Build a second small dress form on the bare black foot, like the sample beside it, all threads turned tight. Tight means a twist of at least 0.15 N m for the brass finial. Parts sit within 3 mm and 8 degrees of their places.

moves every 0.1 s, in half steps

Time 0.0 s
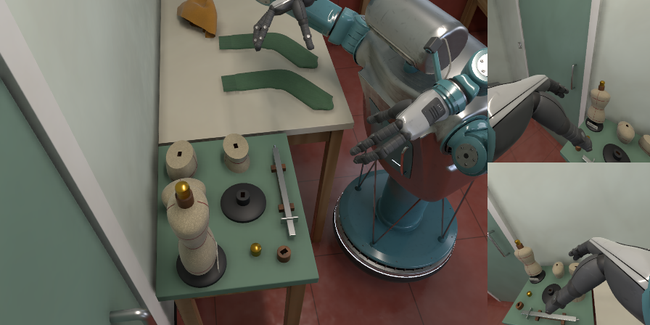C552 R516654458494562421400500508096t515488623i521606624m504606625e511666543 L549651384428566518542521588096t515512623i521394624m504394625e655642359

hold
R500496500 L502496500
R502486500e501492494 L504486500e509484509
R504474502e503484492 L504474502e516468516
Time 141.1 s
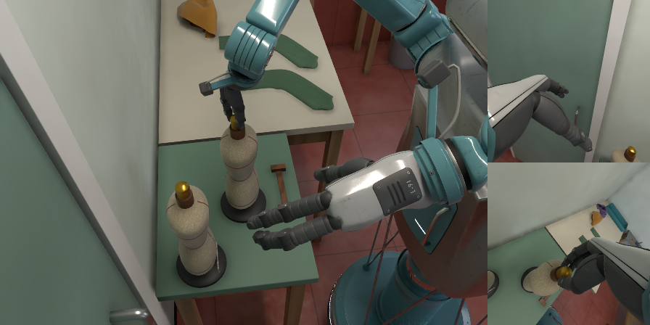C552 R489663408507597479470522593019t514530624i525563625m506564625e535597454 L509603318436567538566521572096t515512623i521394624m504394625e616582276

hold
hold
R500498500500514500500
R500498500500526502500
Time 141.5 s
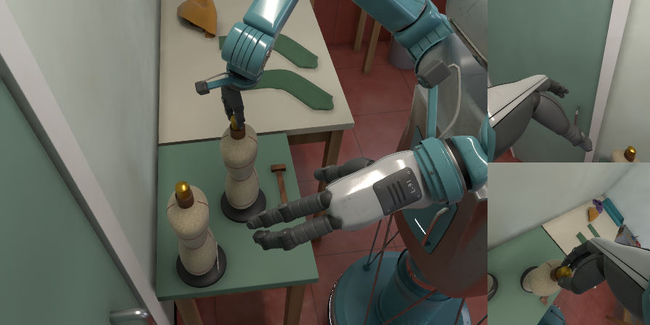C552 R489663408505597478478522595019t514530624i525563625m506564625e534597453 L509603318436567538566521572096t515512623i521394624m504394625e616582276

R500498500498528502500
R500498500498526500500
hold
R500498500500506500500e503494492
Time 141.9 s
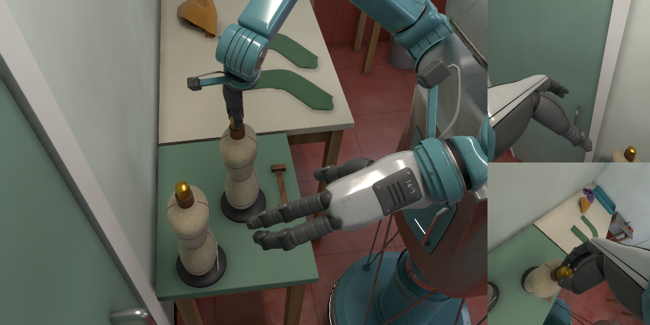C552 R489663408502597477491523597019t514530624i525563625m506564625e534597451 L509603318436567538566521572096t515512623i521394624m504394625e616582276

hold
hold
Rt508526490
Rt504513496i498493498m500493497
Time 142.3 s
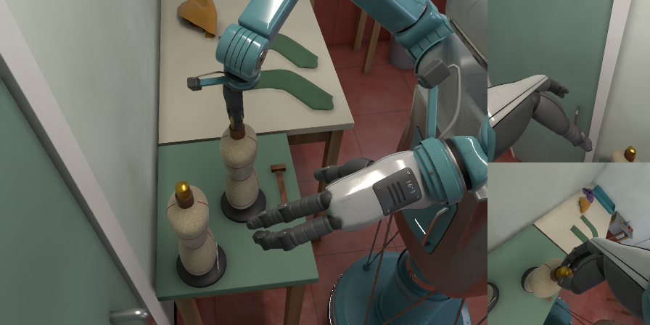C552 R489663408502597477491523597019t515530624i525563625m506564625e534597450 L509603318436567538566521572096t515512623i521394624m504394625e616582276

R500498500500496500500t499500500i500499500m500500501
R500498500500482500500t500499500i500501500m500501500
R498498500500462500500t500499500i500501500m500502500
R498498500498438500500t500499500i500502500m500503500
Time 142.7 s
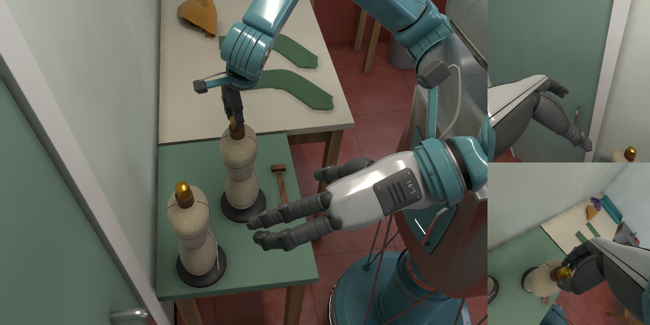C552 R489663408506597478473523594023t514528624i525566626m506566625e534597452 L509603318436567538566521572096t515512623i521394624m504394625e616582276

R498498500498414500500t500498500i500502500m500503500
R498500500500400500500t500495500i500504500m500504500e512506554
R498500500500396500500t500496500i499503500
R498500498500410500500t501498500m500501500
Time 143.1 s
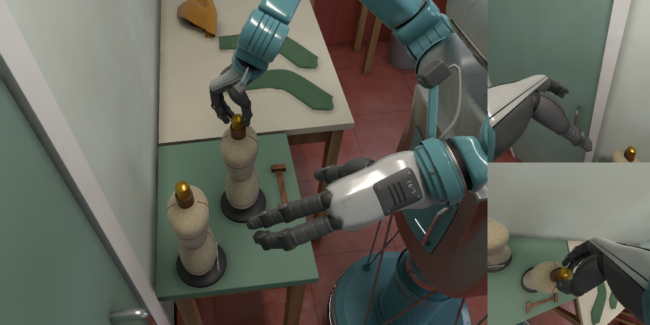C552 R489662408519597487419523554031t514524624i524569626m506570625e536598463 L509603318436567538566521572096t515512623i521394624m504394625e616582276

R500502500500432500500
R500500500500458500500
R500500500500482500500
R500500498
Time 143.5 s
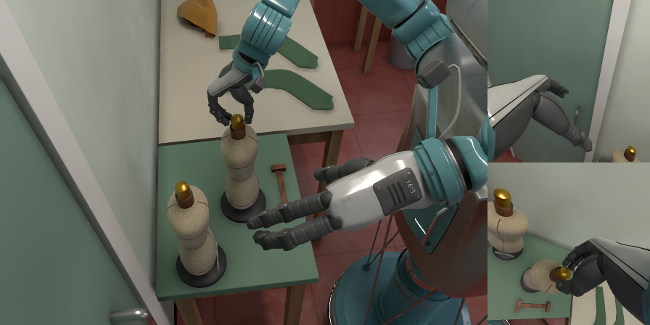C552 R489662409521597493408522531031t515524624i524570626m506570625e537601469 L509603318436567538566521572096t515512623i521394624m504394625e616582276

hold
hold
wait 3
R500502500
hold
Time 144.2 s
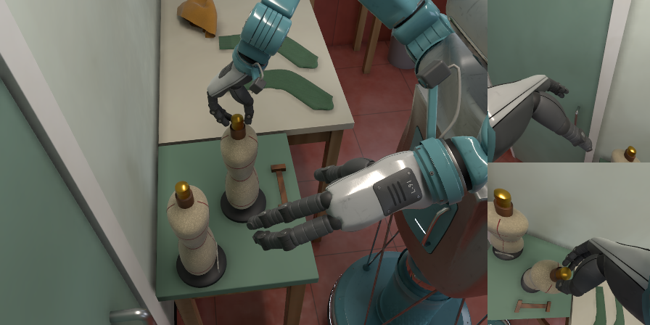C552 R489663408521597492408523532031t515524624i524570626m506570625e537602469 L509603318436567538566521572096t515512623i521394624m504394625e616582276

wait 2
R500500500500502500500t500505500i500494500m500495500
R500500500500504500500
R500500500500506500500t500505500i500494500m500495500
R500500500500508500500t500504500i500499500m500495500e503492492
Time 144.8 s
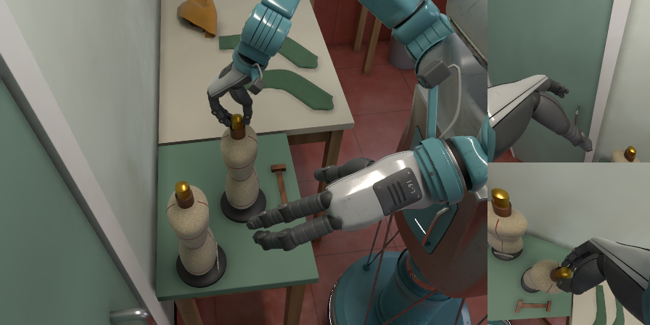C552 R489663408521597492409523534023t515527624i524565626m506565626e537601468 L509603318436567538566521572096t515512623i521394624m504394625e616582276

R500500500500508500500t501509498i499495498m500496498
R502500500500510500500t502518494i498490496m500493496
R502500502500522500500t502520493i498489497m500492496
R502498502500536500500t502520494i498488497m500490497
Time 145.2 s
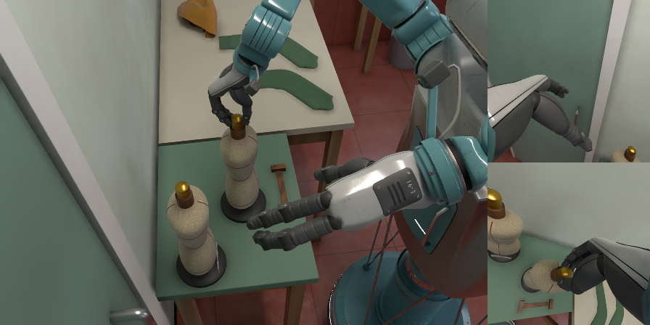C552 R489663408520597490412523543019t514529624i524564625m506564625e537600467 L509603318436567538566521572096t515512623i521394624m504394625e616582276

R500498500502542500500
R500500500502538500500t505521493m499489496
R500500500500524500500t507524492i498488496m499488495
Rt508525491i498487496
